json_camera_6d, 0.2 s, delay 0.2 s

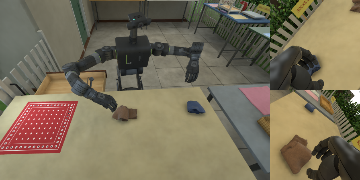R -158 108 801, 15 69 70, 98 -5 -17, 35, tips 15 22 124, 21 72 125, 4 71 125, -13 72 121, -27 74 109. L 382 -86 931, -2 70 72, 24 -69 68, 40, tips 15 -19 124, 21 -74 125, 4 -74 125, -12 -74 122, -28 -77 109. Base. Camera 902, 2 -69 -72
{"right": {"position": [-0.158, 0.108, 0.801], "rotation": [0.081, -0.719, 0.691, 0.985, -0.050, -0.167], "gripper": 0.035, "thumb": [0.015, 0.022, 0.124], "index": [0.021, 0.072, 0.125], "middle": [0.004, 0.071, 0.125], "ring": [-0.013, 0.072, 0.121], "little": [-0.027, 0.074, 0.109]}, "left": {"position": [0.382, -0.086, 0.931], "rotation": [-0.970, -0.187, 0.154, 0.242, -0.692, 0.680], "gripper": 0.040, "thumb": [0.015, -0.019, 0.124], "index": [0.021, -0.074, 0.125], "middle": [0.004, -0.074, 0.125], "ring": [-0.012, -0.074, 0.122], "little": [-0.028, -0.077, 0.109]}, "base": [0.000, 0.000, 0.000]}

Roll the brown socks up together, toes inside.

{"right": {"position": [-0.153, 0.109, 0.807], "rotation": [0.099, -0.720, 0.687, 0.983, -0.039, -0.182], "gripper": 0.042, "thumb": [0.015, 0.016, 0.124], "index": [0.021, 0.077, 0.125], "middle": [0.004, 0.077, 0.125], "ring": [-0.013, 0.077, 0.121], "little": [-0.027, 0.079, 0.109]}, "left": {"position": [0.383, -0.086, 0.931], "rotation": [-0.970, -0.187, 0.154, 0.242, -0.692, 0.681], "gripper": 0.040, "thumb": [0.015, -0.019, 0.124], "index": [0.021, -0.074, 0.125], "middle": [0.004, -0.074, 0.125], "ring": [-0.012, -0.074, 0.123], "little": [-0.028, -0.077, 0.109]}, "base": [0.000, 0.000, 0.000]}
